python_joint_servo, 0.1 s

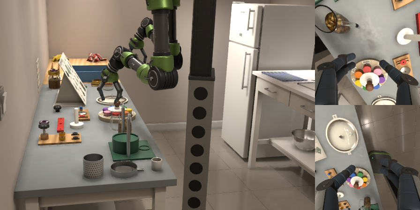R joints 59 -16 139 38 -103 127, 276 -417 263, 0 0 -100, -98 -18 0, 56, tips 0 -37 145, 12 36 147, -12 36 146. L joints -49 -15 119 -26 -73 -138, 333 -1 152, 0 0 -100, 99 -15 0, 55, tips 0 37 146, 12 -36 147, -12 -35 147. Torso joints 811. Base. Camera -129 1826 665, 12 -95 -28, -99 -13 3
right.servo_j([1.027, -0.271, 2.419, 0.665, -1.799, 2.210])
right.gripper.move(0.056)
right.move_thumb(0.000, -0.037, 0.145)
right.move_index(0.012, 0.036, 0.147)
right.move_middle(-0.012, 0.036, 0.146)
left.servo_j([-0.859, -0.265, 2.076, -0.455, -1.276, -2.416])
left.gripper.move(0.055)
left.move_thumb(0.000, 0.037, 0.146)
left.move_index(0.012, -0.036, 0.147)
left.move_middle(-0.012, -0.035, 0.147)
torso.move(0.811)
base.move(0.000, 0.000, 0.000)

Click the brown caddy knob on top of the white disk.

finish()
